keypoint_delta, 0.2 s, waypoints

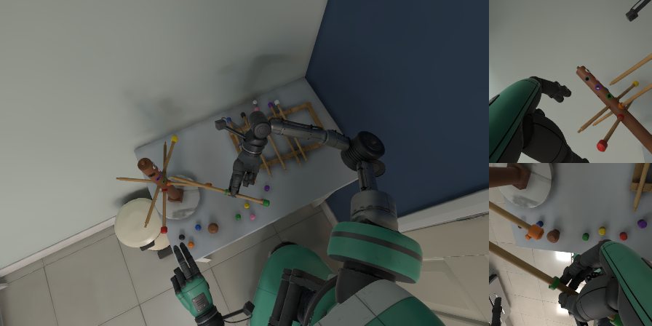R -42 831 208, -28 25 -93, -5 96 28, 7, tips 15 36 124, 24 57 126, 7 59 124, -9 42 61, -20 39 56. L -169 828 17, -52 47 72, 12 87 -48, 96, tips 15 12 123, 23 -106 124, 6 -106 125, -10 -40 66, -22 -39 60. Base. Camera 1079, -1 94 34, 100 1 0

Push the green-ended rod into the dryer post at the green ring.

R507501465475493508480481501t501504499i500498499m500500500r500499501l500501500 L500500500499500500502500500t500500500i499500500m500500500r500501501l501500500 B500500500
